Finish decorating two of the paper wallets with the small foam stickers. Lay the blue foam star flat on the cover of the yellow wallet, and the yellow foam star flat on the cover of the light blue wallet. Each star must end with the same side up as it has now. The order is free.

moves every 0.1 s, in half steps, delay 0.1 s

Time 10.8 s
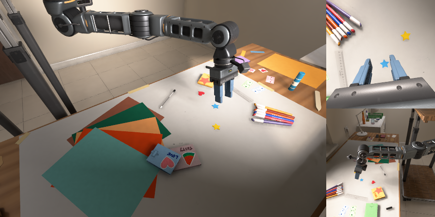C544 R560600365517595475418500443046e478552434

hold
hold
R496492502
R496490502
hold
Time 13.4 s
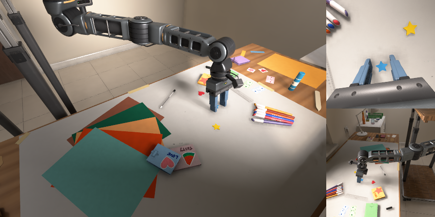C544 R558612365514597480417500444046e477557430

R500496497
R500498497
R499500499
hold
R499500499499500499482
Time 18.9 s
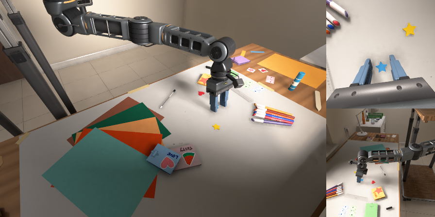C544 R558612365513597479417499444046e477557430

R497502500500502500500
hold
R499502499500500500500
hold
hold
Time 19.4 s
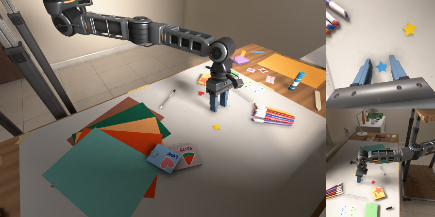C544 R558612365513597480417500444046e477557429

hold
R497502500499500501482
hold
hold
hold
hold
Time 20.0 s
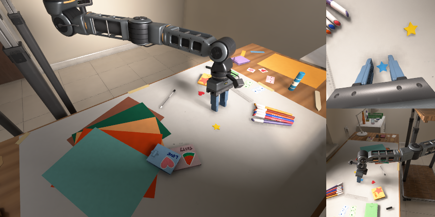C544 R558612365513597480417499445032e477557429

R497502497500500500500
hold
R493502496499500501500
R488500495497500503500
R485500492496500504500
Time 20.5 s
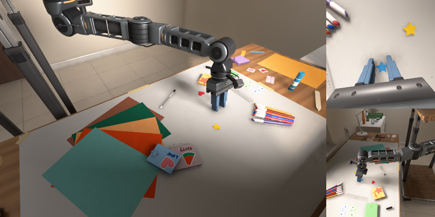C544 R558612365513597480417500444031e477557430

R481500488495500506500
R478500486
R476500481496502507500
R476500481495502509500
hold
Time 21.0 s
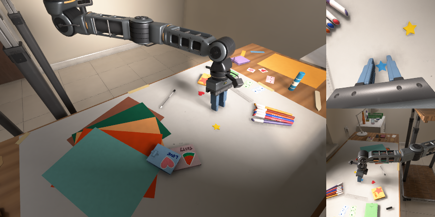C544 R557612365513597479417499444031e477557431

hold
hold
R479500478
R480500477
R479500476
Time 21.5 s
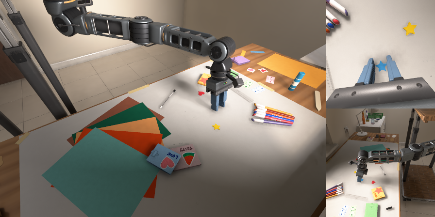C544 R557612365512597479417499444032e477557430

R479500476
hold
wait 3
R475500474493502507500
R473500473
R472500472
